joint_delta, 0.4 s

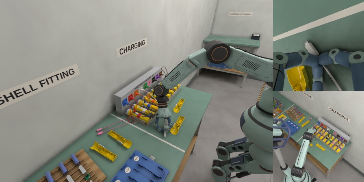R joints -27 55 77 34 55 51, 419 377 4, -36 39 -85, 58 -62 -53, 1, tips 0 -7 130, 8 3 132, -8 3 131. Torso joints 268. Base. Camera 179 944 679, 52 -67 -53, -80 -60 -4

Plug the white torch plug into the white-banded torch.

R499479507497512508499t500504499i492497496m508498496 B500500500
